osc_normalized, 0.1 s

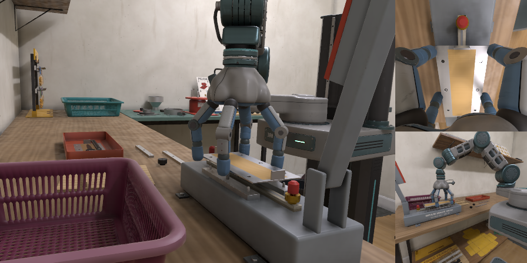R 498 216 98, 0 0 -100, -59 81 0, 124, tips 0 -70 157, 73 0 158, 0 74 158, -70 0 158. Camera 871 664 230, -54 -83 -15, -84 54 3

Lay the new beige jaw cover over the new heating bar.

[0.001, 0.000, -0.015, 0.000, 0.000, 0.000, -0.36, 0.000, 0.000, 0.000, 0.000, 0.000, 0.000, 0.000, 0.000, 0.000, 0.000, 0.000, 0.000]
